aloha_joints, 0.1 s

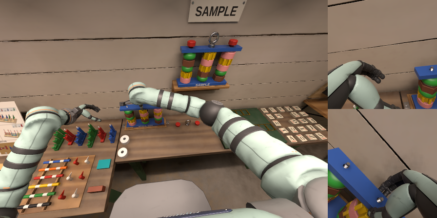R joints 71 12 -61 77 61 -102 104, 537 72 182, 4 1 -100, 100 1 4, 31, tips 13 16 104, 18 60 105, 3 60 105. L joints 11 44 1 122 70 -87 85, 466 282 211, 21 -54 -82, -93 -36 0, 60, tips 13 -3 105, 18 -76 106, 4 -76 105. Torso joints 353. Base. Head -6 46. Camera 90 -6 633, 67 -7 -74, -10 -99 0
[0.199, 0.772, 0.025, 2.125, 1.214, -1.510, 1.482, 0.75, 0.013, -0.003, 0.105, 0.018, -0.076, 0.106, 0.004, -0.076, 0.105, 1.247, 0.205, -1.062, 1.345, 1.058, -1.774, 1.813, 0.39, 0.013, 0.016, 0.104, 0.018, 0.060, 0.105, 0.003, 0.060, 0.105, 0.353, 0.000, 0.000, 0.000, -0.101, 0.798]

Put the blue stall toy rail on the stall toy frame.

[0.199, 0.772, 0.025, 2.125, 1.214, -1.510, 1.482, 0.76, 0.013, -0.003, 0.105, 0.018, -0.076, 0.105, 0.004, -0.076, 0.105, 1.248, 0.205, -1.062, 1.345, 1.058, -1.774, 1.814, 0.42, 0.013, 0.015, 0.104, 0.018, 0.062, 0.105, 0.003, 0.062, 0.106, 0.353, 0.000, 0.000, 0.000, -0.101, 0.798]
